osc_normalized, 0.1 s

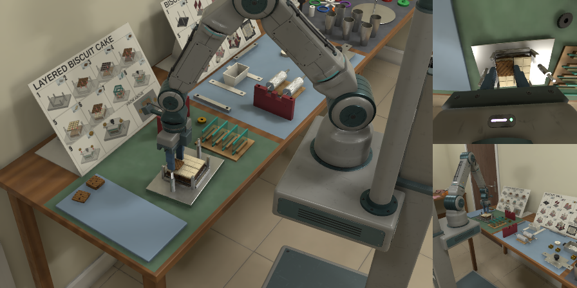R 479 159 875, 0 1 -100, -2 -100 -1, 39. Base. Camera -145 1244 1982, 32 -70 -64, -91 -42 1

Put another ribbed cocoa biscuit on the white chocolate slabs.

[0.001, 0.000, -0.012, 0.000, 0.000, 0.000, 0.37, 0.000, 0.000, 0.000]
